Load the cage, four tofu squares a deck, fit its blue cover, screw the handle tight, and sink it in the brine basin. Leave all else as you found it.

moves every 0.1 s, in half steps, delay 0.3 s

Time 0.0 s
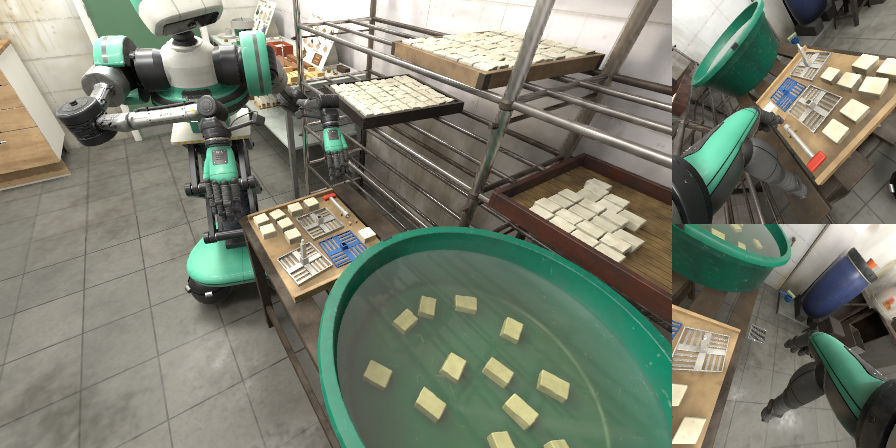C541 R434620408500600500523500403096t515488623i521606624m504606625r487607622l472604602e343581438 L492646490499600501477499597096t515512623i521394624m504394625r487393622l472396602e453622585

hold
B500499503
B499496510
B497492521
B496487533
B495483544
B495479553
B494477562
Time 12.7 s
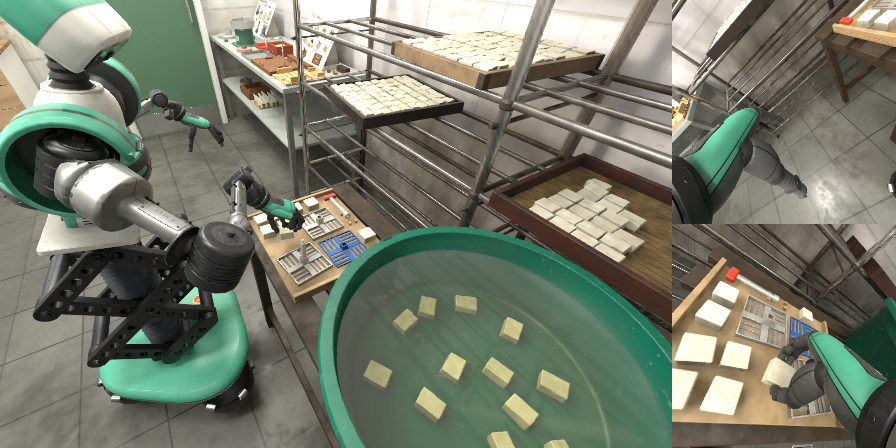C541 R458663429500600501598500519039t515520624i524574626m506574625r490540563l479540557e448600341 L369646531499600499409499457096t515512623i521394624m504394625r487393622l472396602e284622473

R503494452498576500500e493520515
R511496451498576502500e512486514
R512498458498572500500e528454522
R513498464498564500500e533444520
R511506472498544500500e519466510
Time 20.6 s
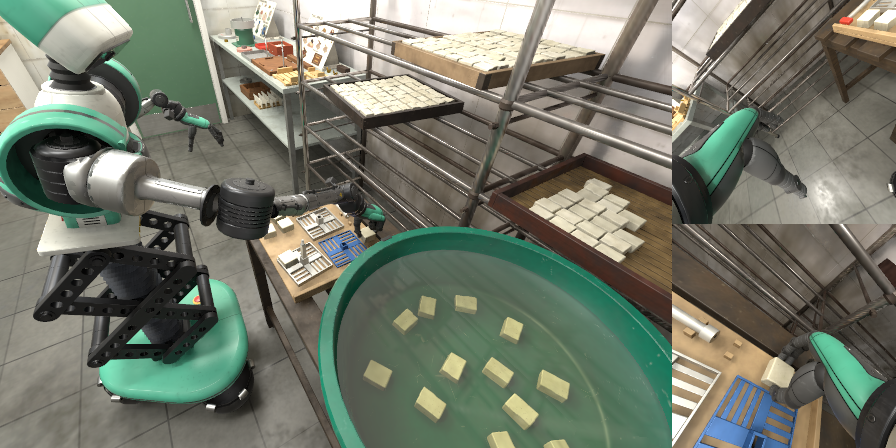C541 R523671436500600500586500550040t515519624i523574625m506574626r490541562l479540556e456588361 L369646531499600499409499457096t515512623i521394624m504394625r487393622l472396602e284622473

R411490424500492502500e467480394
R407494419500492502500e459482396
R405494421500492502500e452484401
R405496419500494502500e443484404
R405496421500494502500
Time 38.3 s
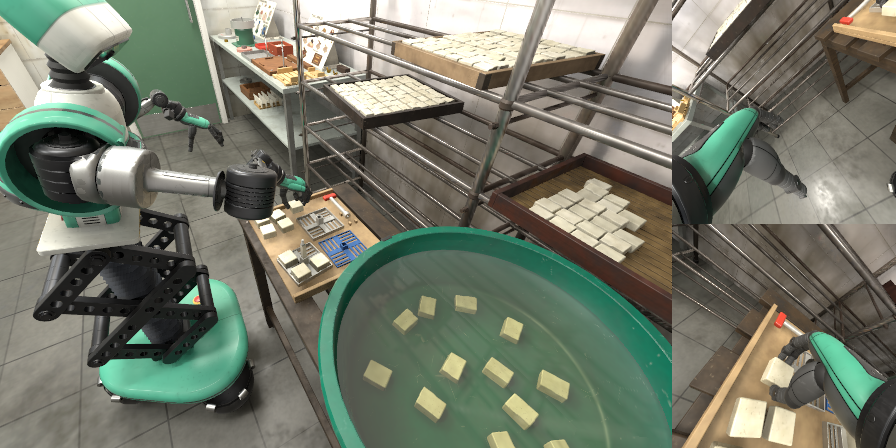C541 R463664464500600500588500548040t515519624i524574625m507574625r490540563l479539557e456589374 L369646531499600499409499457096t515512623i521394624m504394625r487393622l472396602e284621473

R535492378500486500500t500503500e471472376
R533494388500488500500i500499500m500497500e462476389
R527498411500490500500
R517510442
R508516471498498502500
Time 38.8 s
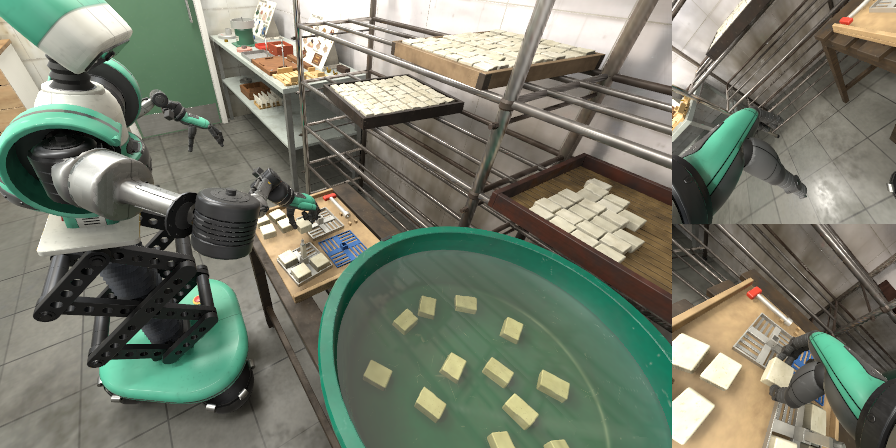C541 R473662434501600501581499558040t515519625i524574625m507573625r490540563l479539557e454581342 L369646531499600499410499457096t515512623i521394624m504394625r487393622l472396602e284622473

R504510491
hold
hold
hold
R500508490
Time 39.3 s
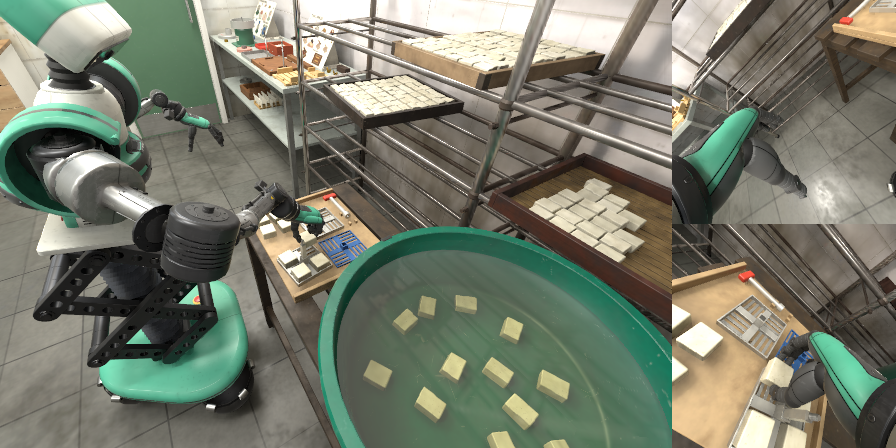C541 R476663423500600500579500561039t515519625i524574625m507573626r490540563l479539557e448580330 L369646531499600499409499457096t515512623i521394624m504394625r487393622l472396602e284621473

R498518479
R498526477500498500500
R499526484
R500526492
R498524498
R500514502t500501500m500499500
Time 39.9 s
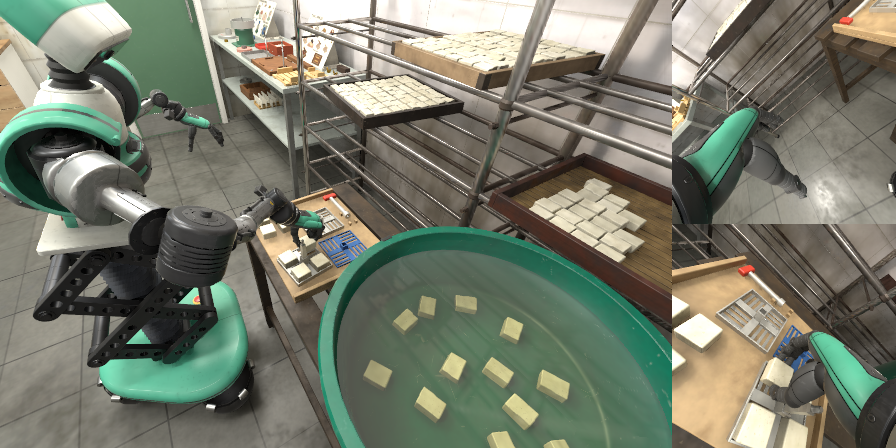C541 R476666420500600500579500561039t515519625i524574625m507573626r490540563l479539557e447581329 L369646531499600499409499457096t515512623i521394624m504394625r487393622l472396602e284621473

R500506500t500499500i500501500m500501500
Rt500498500i500502500m500502500
Rt500498500i500503500m500502500
Rt500497500i500503500m500503500
Rt500496500i500503500m500504500
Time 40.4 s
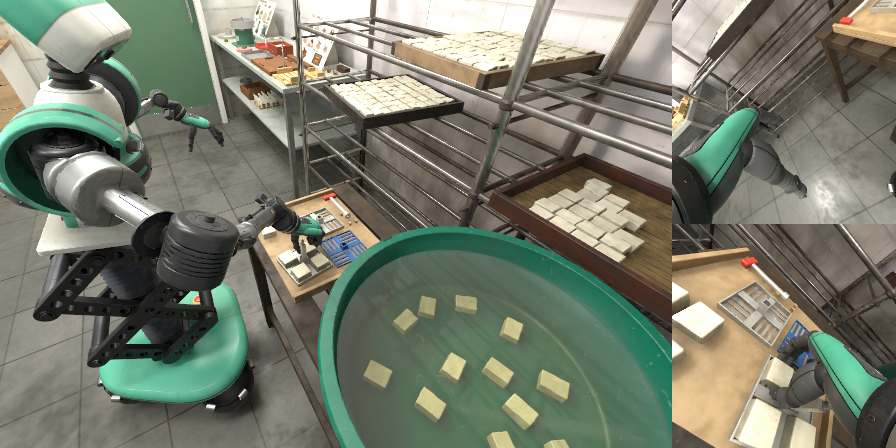C541 R476671419500600500579500562040t515519625i524574625m507573626r490540563l479539557e447583329 L369646531499600499409499457096t515512623i521394624m504394625r487393622l472396602e284621473

Rt500497500m500504500r500500501l500500501
Rt500499500r500500502l500500502
hold
R500496500r500500502
R500482500l500500501
R500466500
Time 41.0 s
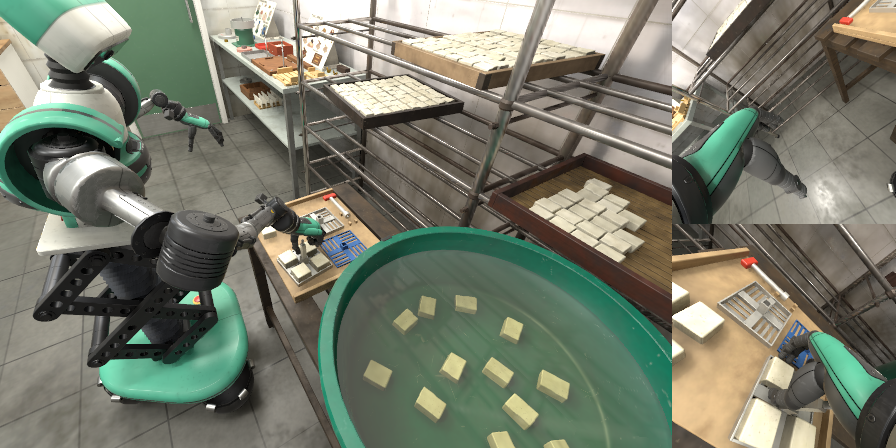C541 R476671419500600500579500562049t515514625i524578625m507579626r490540564l479539558e447583329 L369646531499600499409499457096t515512623i521394624m504394625r487393622l472396602e284621473

R500456500e498478489
R500458500e498478491
R500474500
hold
hold
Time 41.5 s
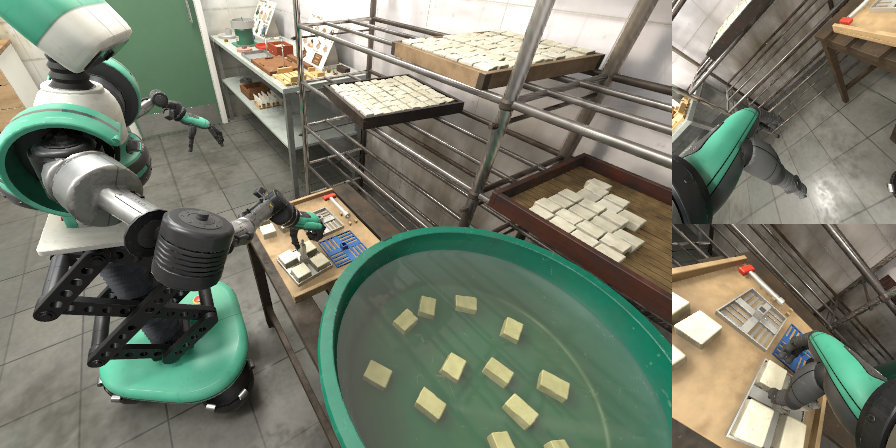C541 R476665419500600500579500562049t515515625i524578625m507579626r490540566l478539559e447580327 L369646531499600499410499457096t515512623i521394624m504394625r487393622l472396602e284621473

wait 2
Rt500499500i500502501m500499499
Rt500494501i498509502m499489495
Rt500484501i495518501m498474480
Rt500478499i495521498m499468462
Rt500481497i494517496m501479458
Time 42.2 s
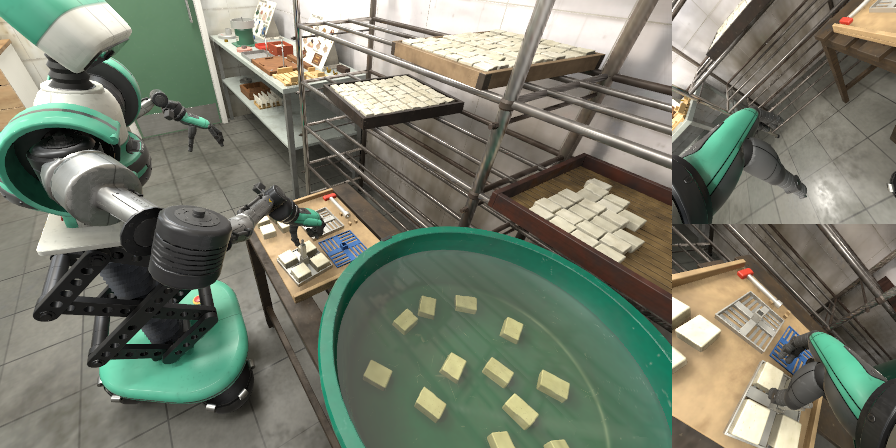C541 R476663419500600500579500562050t515514625i524580626m507578625r490540566l478539560e446579327 L369646531499600499409499457096t515512623i521394624m504394625r487393622l472396602e284621473

Rt500489497m501492472
Rm501499489
Ri499501500m500499496
Rt500499500
hold
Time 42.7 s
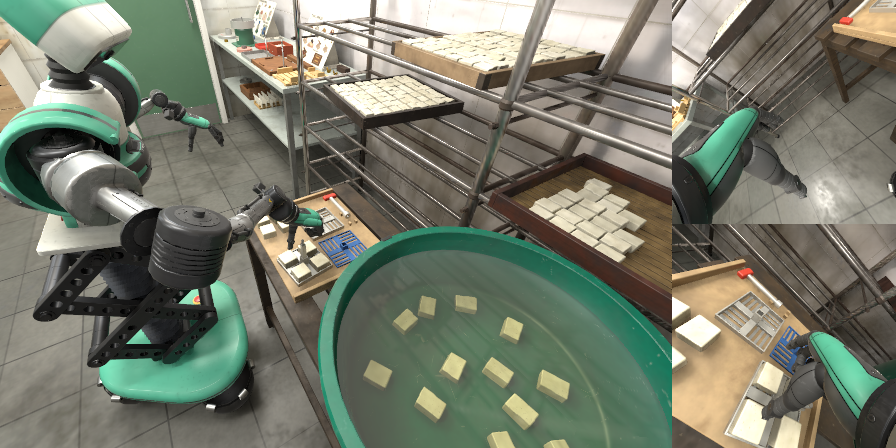C541 R476663419500600500579500562071t515489623i516605624m506544577r490540566l478539560e446579327 L369646531499600499409499457096t515512623i521394624m504394625r487393622l472396602e284621473

hold
R503498515502502500500t500509501i500497501
R508496532506504503500t500512502i499491502
R515494558507504505500t500513501i500489502
R522494577509506506500t500512500i500488500
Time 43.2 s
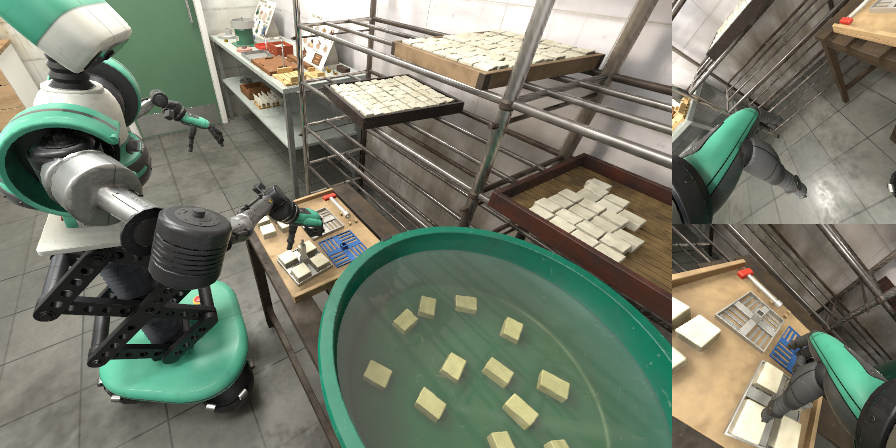C541 R476663419500600500579500562072t515488623i515606624m506543574r490540566l478539560e446579327 L369646531499600499409499457096t515512623i521394624m504394625r487393622l472396602e284621473

R526492597513506509500t500511500i500489500e534506576
R527492603513508509500t500511500i500490500e533506584
R526492599513508509500t500513500i500488500e526508578
R521498583513508507500t500511500i500489500e518514568
R514508554i500490500e508516544
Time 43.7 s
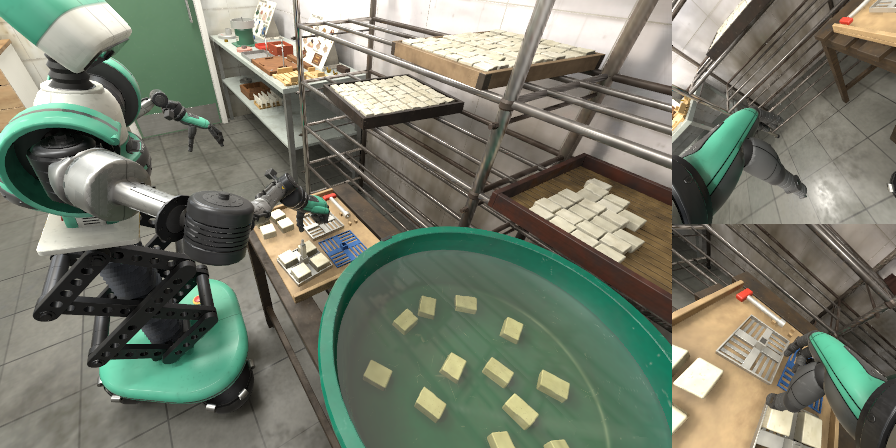C541 R480661437494600508581500558043t515508625i515588625m506543574r490540566l478539560e452580339 L369646531499600499409499457096t515512623i521394624m504394625r487393622l472396602e284621473

R507520528504502501500t500500499i500498500m500500499r500500499l501500499
R502518509t500498500i500498500m500501500r499500500l501500500
Rt500499500i500498500
Rt500502500i500496499m500500499r500500499l500500499
Rt500502500i500498500m500499500r501500500l500500501
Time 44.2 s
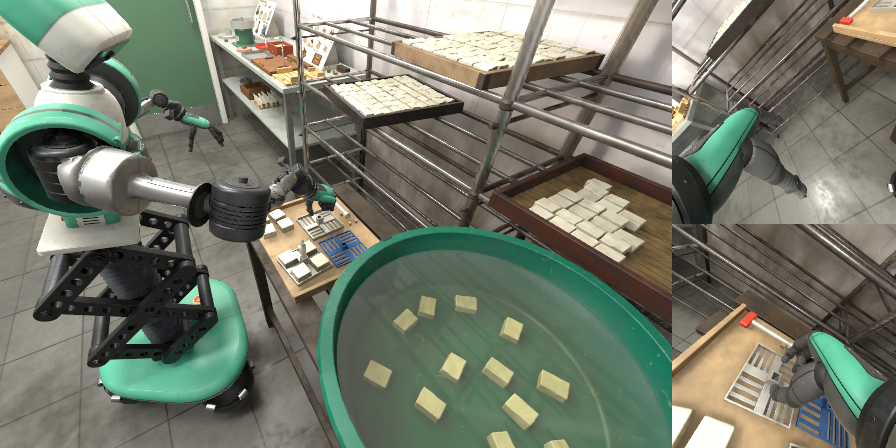C541 R484663453490598514584500554025t515519624i515575626m506543574r490540566l479539559e456583354 L369646531499600499409499457096t515512623i521394624m504394625r487393622l472396602e284622473

Rt500503500i500497500l501500500
R500506500t500501500i499500500m500500501r500500501l500500501
R500518500t500501500
R498528500i500501500
R498530498
R498522498
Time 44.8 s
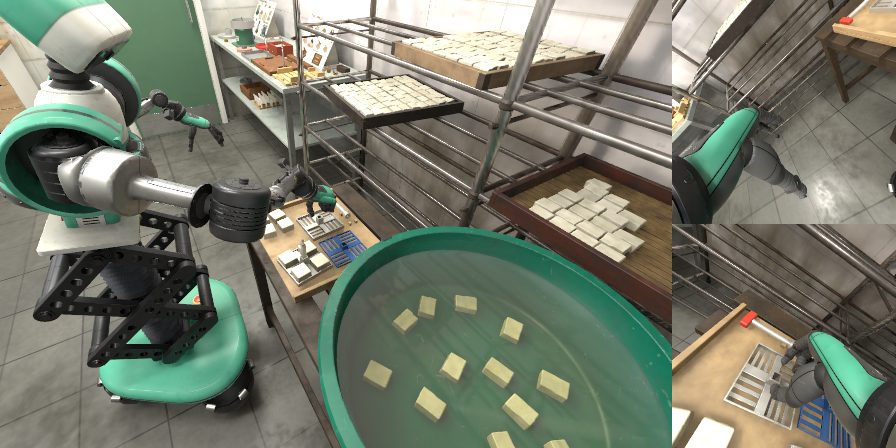C541 R484664453491598515584500554022t515521624i515572625m506543574r491540566l479539559e456584354 L369646531499600499409499457096t515512623i521394624m504394625r487393622l472396602e284622473

R500510500
hold
hold
Rt500505500i500495500
hold
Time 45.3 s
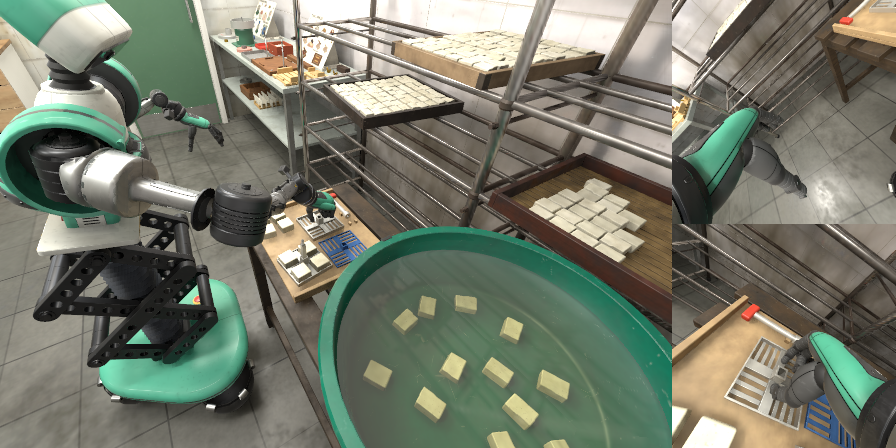C541 R484670453491598515584500555022t515521624i515573625m506543574r490540566l478539560e456587355 L369646531499600499409499457096t515512623i521394624m504394625r487393622l472396602e284622473

Rt500505500i500495500
Rt500504500i500495500
Rt500504500i500495500
Rt500504500i500495500
Rt500504500i500495500
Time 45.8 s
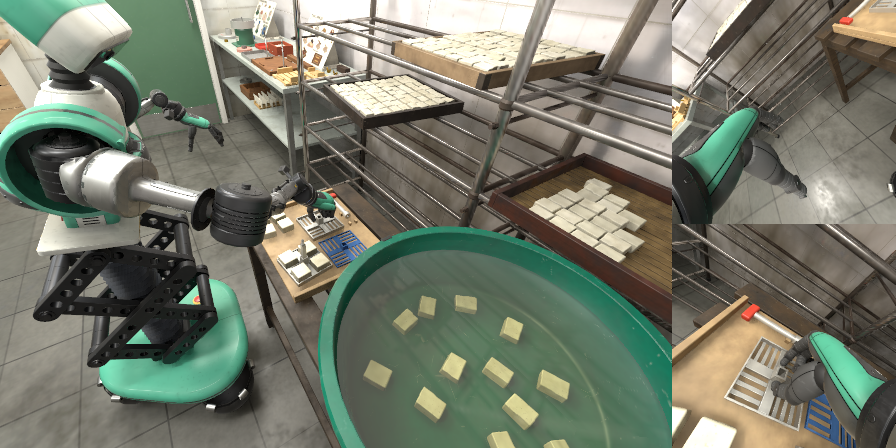C541 R484670453491598515584500554014t515526624i516568626m506543574r490540566l478539560e456587355 L369646531499600499409499457096t515512623i521394624m504394625r487393622l472396602e284622473

Rt499504500i500494500
Rt500504500i500499500
Rt500504499i500495498
Rt501510497i502488496m500500497r500500497l501500498
Rt502516494i503482493l501500497
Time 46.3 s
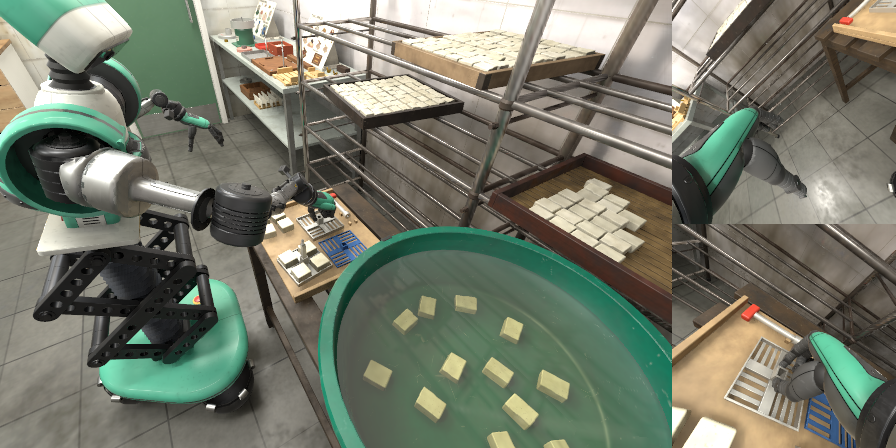C541 R484670453491598515584500554007t515531625i515562626m506543574r490540566l478539560e456587355 L369646531499600499409499457096t515512623i521394624m504394625r487393622l472396602e284622473

Rt502517494m500500497r500500497
Ri503482494m500500497r500500497l501500497
Rt501517494m500500497r500500497
Rm500500497r500500497l500500498
Rm500500497r500500497l500500498
R500496500
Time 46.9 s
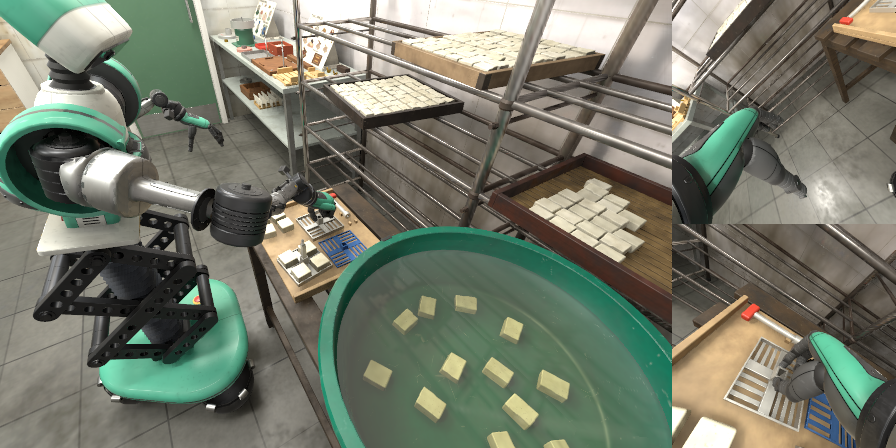C541 R484670453491598515584500554005t515532624i516561625m506544570r490540562l479539556e456587355 L369646531499600499409499457096t515512623i521394624m504394625r487393622l472396602e284622473

R500480500i502483494m500500497r500501497l500501498
R500458500
R500424500t502517495m500500497l500501498e505458485
R499398496e504444478
R496384479m500501498r499501499l500501499e498440459
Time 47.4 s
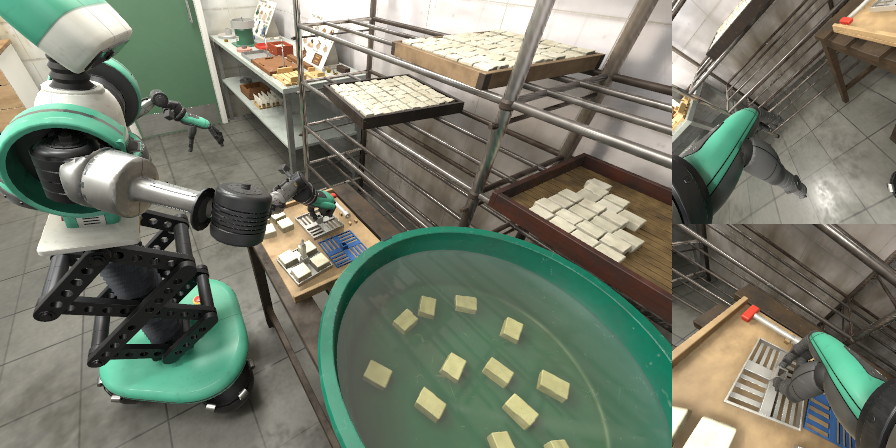C541 R484668453491598515584500554005t515532624i515561626m506544566r491540558l479540553e456587355 L369646531499600499409499457096t515512623i521394624m504394625r487393622l472396602e284622473

R491390453e488446437
R483420417500496502500e471460405
R477454388500492502500t503517494r500502499l500501500e454476387
R474482371500492502500
R472494370498492502500
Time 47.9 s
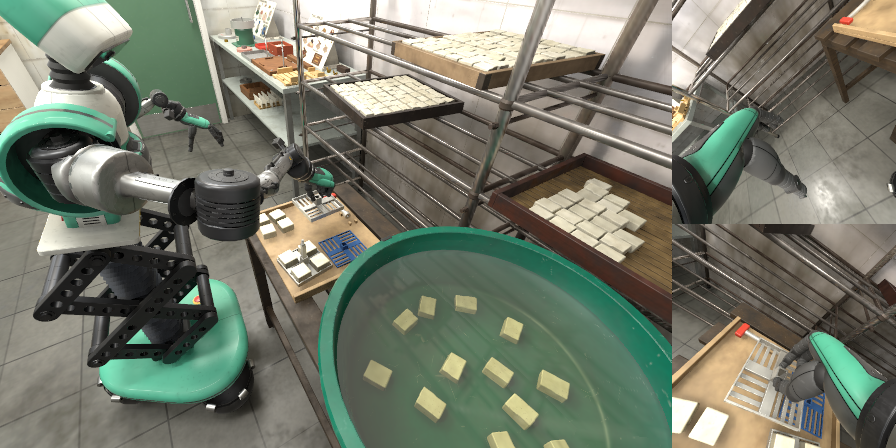C541 R483643447491598515584499554006t515532624i515561626m506545563r490541556l478541551e455575346 L369646531499600499409499457096t515512623i521394624m504394625r487393622l472396602e284622473

R473500377498492500500
R474502389500494500500
R481506419500496502500
R487510449500496502500
R494510477
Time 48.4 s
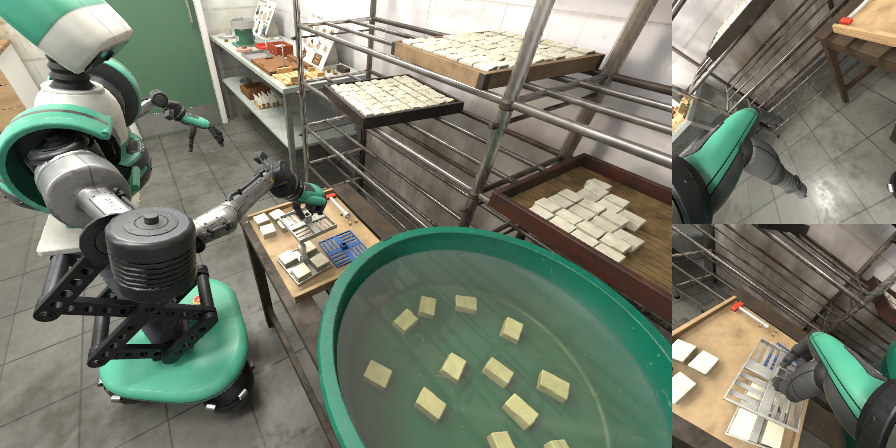C541 R477639416491599514580499560006t516532624i515561626m506545563r490543556l478542551e440573318 L369646531499600499409499458096t515512623i521394624m504394625r487393622l472396602e284622473

hold
R500500500
hold
hold
R500500500
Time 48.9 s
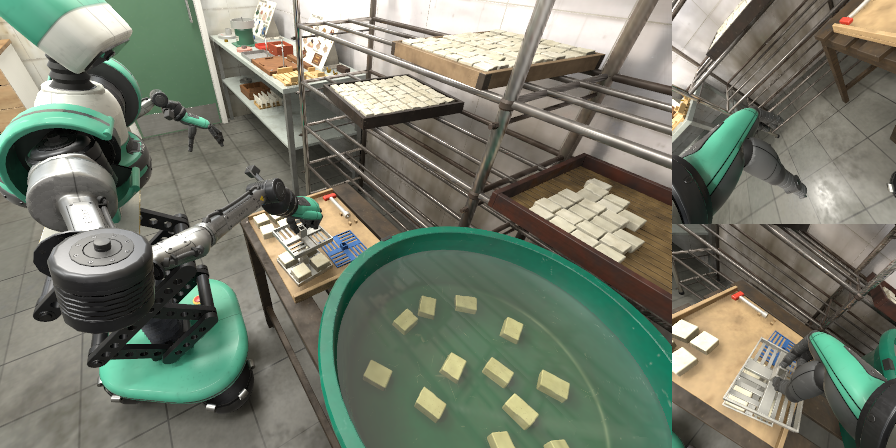C541 R475641407490598514579500561006t516532624i515561626m506545563r490543556l478542551e430574308 L369646531499600499409499457096t515512623i521394624m504394625r487393622l472396602e284622473

R498506500500500498500
R498510502501498496500
R496512501501498494500
R498510502501498494500
R498510500
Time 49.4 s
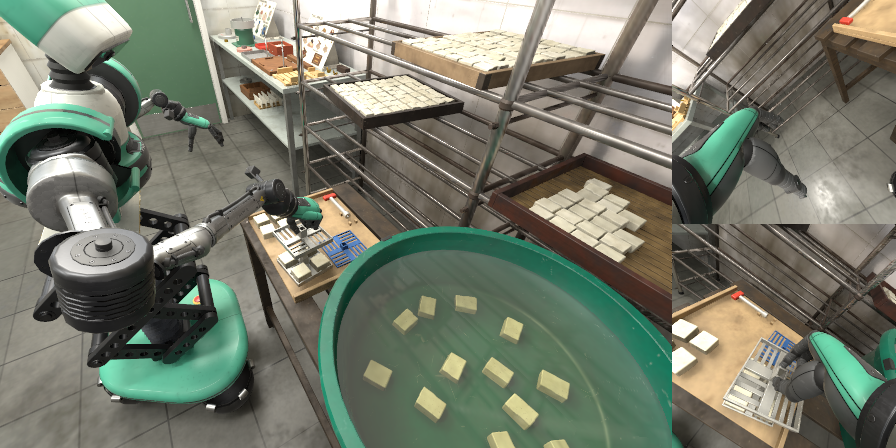C541 R474642407490599514579499561006t516532624i515561626m506545563r490543556l478542551e430574308 L369646531499600499409499457096t515512623i521394624m504394625r487393622l472396602e284622473

R498510500
R498512500
R500512500
R500512500
R500512500
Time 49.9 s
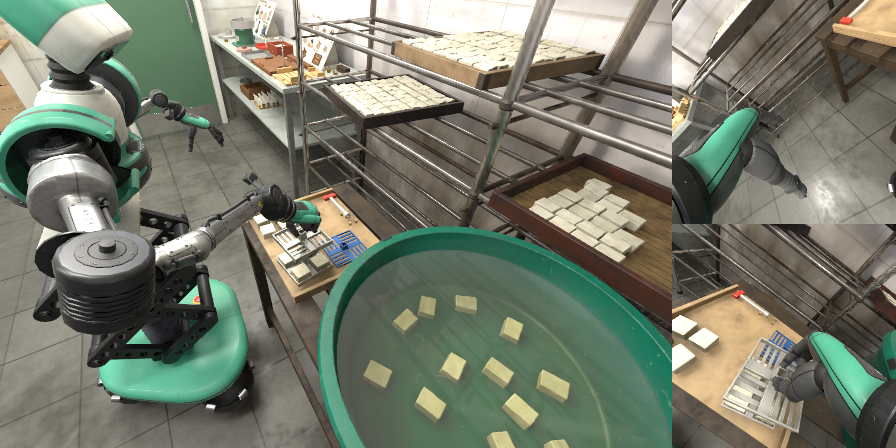C541 R474645407493599514578496562006t516532624i515561626m506545563r490543556l478542551e430574308 L369646531499600499409499457096t515512623i521394624m504394625r487393622l472396602e284622473

R500510500t501517495
R500510500
R498510500
hold
hold
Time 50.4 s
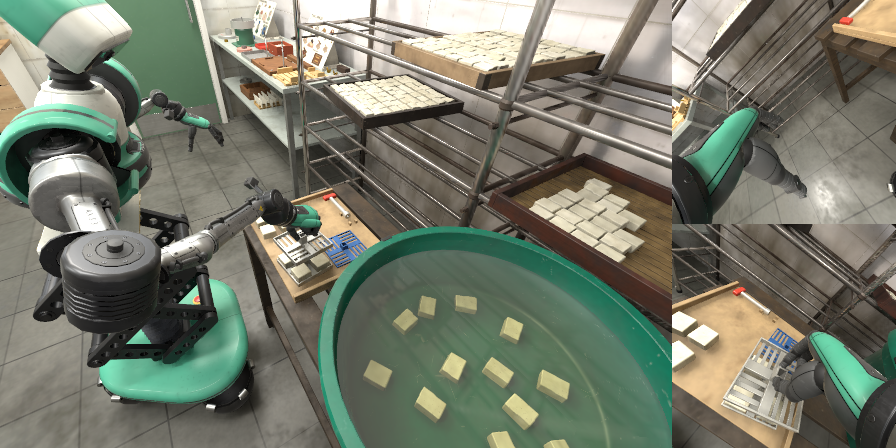C541 R474648407493599514578496562006t516532624i515561626m506545563r490543556l478542551e431575309 L369646531499600499409499457096t515512623i521394624m504394625r487393622l472396602e284622473

hold
R500512500
R500526500
R500538500
R500538500
R500538500
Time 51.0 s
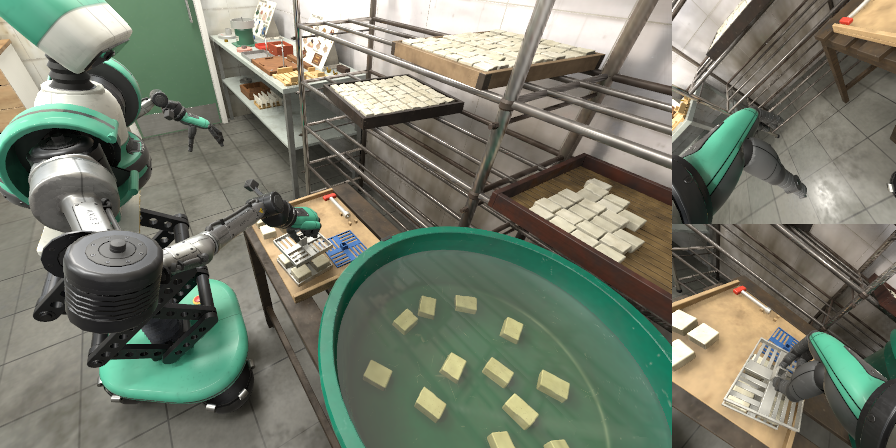C541 R474650407493599514578496562006t515532624i515561626m506545563r490543556l478542551e431576309 L369646531499600499409499457096t515512623i521394624m504394625r487393622l472396602e284622473

R500532500t501513496i502487495e512502510
R500518500t501504499i501495499
R500504500t500499500i500501500
Rt500499500i500501500
Rt500498500i500502500
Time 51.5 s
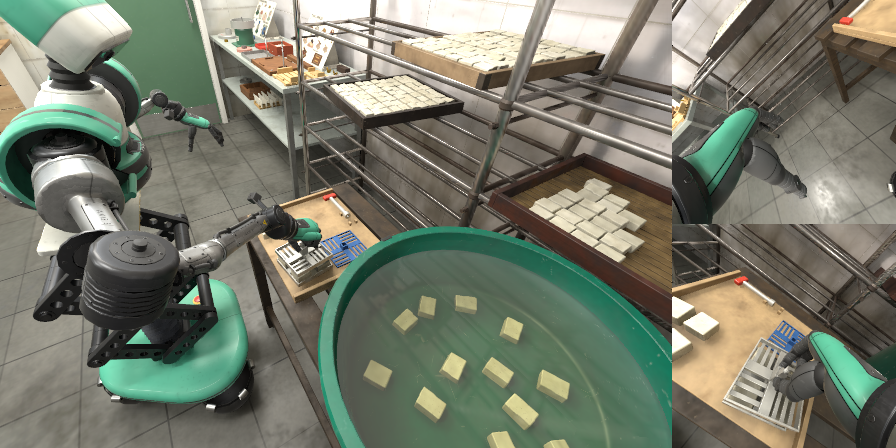C541 R474660407493599514578497562006t515532624i515561626m506545563r490543556l478542551e434578312 L369646531499600499409499457096t515512623i521394624m504394625r487393622l472396602e284622473

R500500500t500498500i500502500
Rt500495500i499506500m500500502r500499501l500499501
Rt500491500i499509500m500501504r500499502l500500503
Rt500493500m500500505r500498506l500499504
Rm500499507r500499504l501498506
Rr500497504
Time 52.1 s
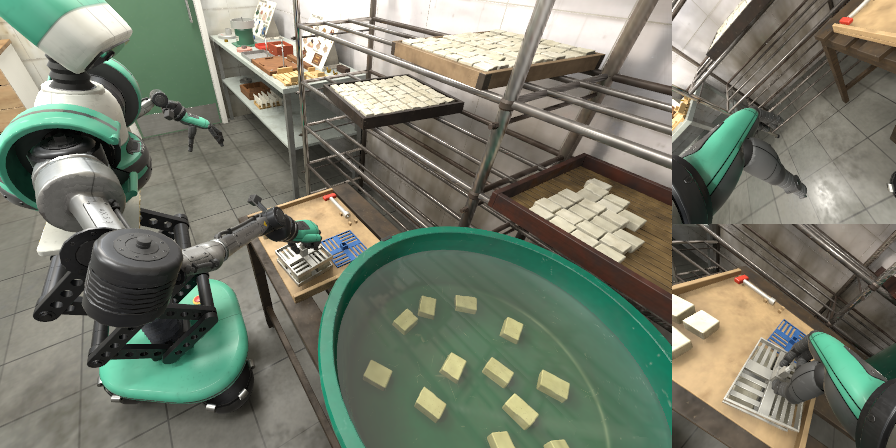C541 R474661407493599514578496562014t515527625i515567626m506545564r490542556l478542552e434577312 L369646531499600499409499457096t515512623i521394624m504394625r487393622l472396602e284622473

Rm500500502r500498503l500500502
Rm500500502r500499503l500500502
Rm500500502
R500498500r500500502
R500486500m500500502r500501502l501499501
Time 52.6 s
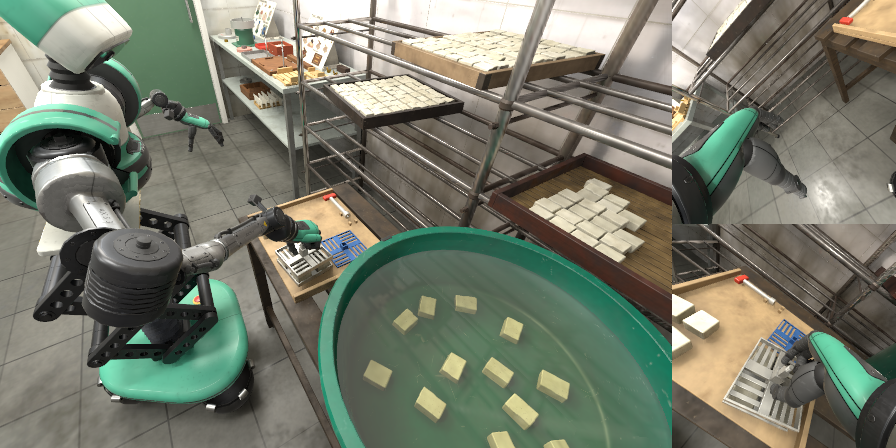C541 R474661407493599514578496562023t515521624i515573626m506544571r490539563l478540558e434577312 L369646531499600499409499457096t515512623i521394624m504394625r487393622l472396602e284622473

R500472500
R500456500
R500446500
R500450500
R500464500
R500482500
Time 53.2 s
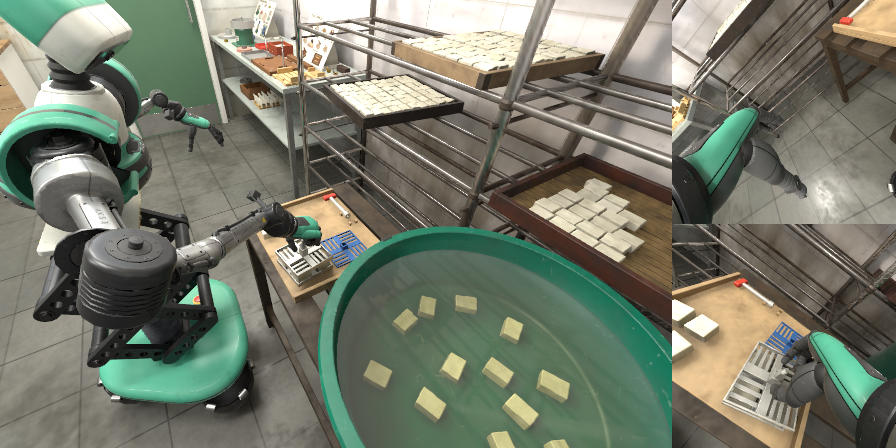C541 R474656407493599514578496562022t515521624i515573626m507544574r490540566l479539560e433576311 L369646531499600499409499457096t515512623i521394624m504394625r487393622l472396602e284622473

R500492500
hold
hold
Rt500499500i501501500m500500501
Rt500492501i501509501m499501510
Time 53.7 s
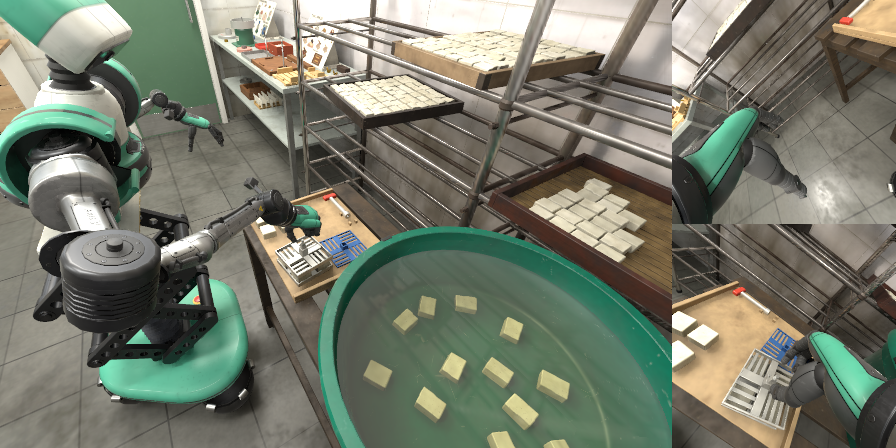C541 R474648407493599514578496562022t515521624i515573626m507544574r490540566l479539560e431575309 L369646531499600499409499457096t515512623i521394624m504394625r487393622l472396602e284622473

Rt500481502i502520501m498513534
Rt500473500i504526499m498541547
Rt500476497i507521497m500554537
Ri507513497m502547515
Rm502526501
Rm501511499
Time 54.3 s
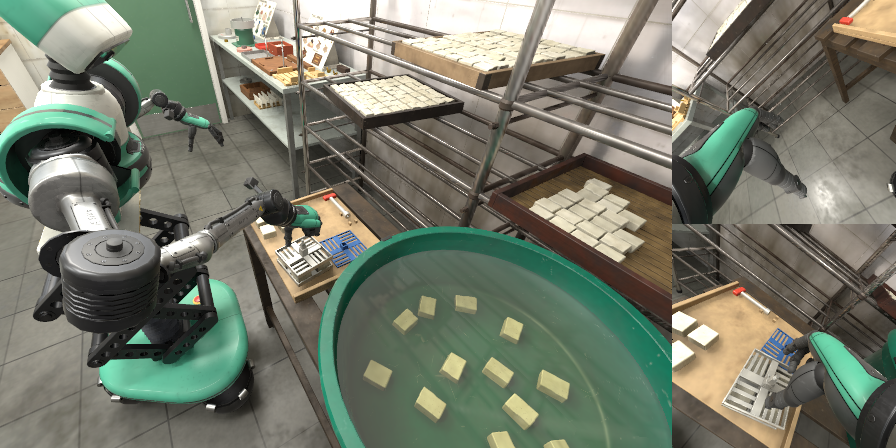C541 R474648407493599514578496562070t515498626i518597626m504569619r490540566l479539560e431575309 L369646531499600499409499457096t515512623i521394624m504394625r487393622l472396602e284622473

hold
hold
R493504515498500500500t500507501i500493501m500496500
R486510532496502499500t500513501i500487501m500490500
R475518556494502497500t500515501i500485501m500487500
R466524573493504497500t500512500i500488500m500487500
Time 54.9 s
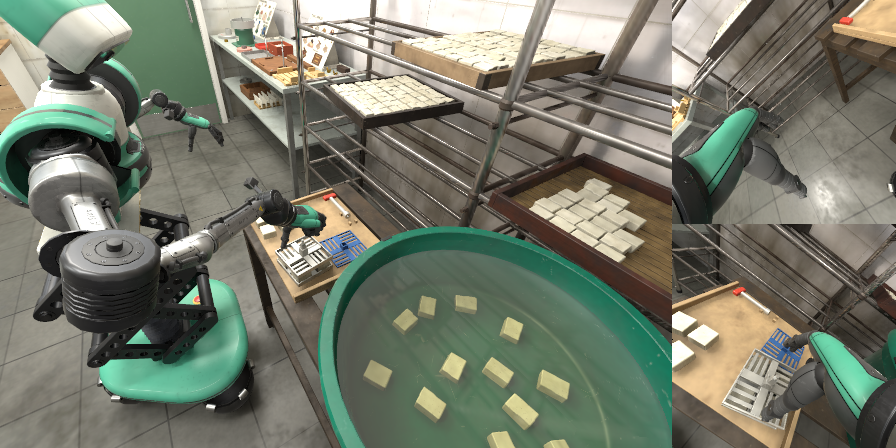C541 R474648407493599514578496562096t515488623i524606624m506606625r490540566l479539560e431575309 L369646531499600499409499457096t515512623i521394624m504394625r487393622l472396602e284622473

R458528592491504496500t500512500i500488500m500488500e575514588
R454530601491506494500t500507500i500490500m500488500e577520608
R452532605489506494500t500506500i500495500m500495500e572526624
R450536602489506496500i500497500m500495500e559534629
R458532594491504496500t500503500m500499500l500500499e541532626
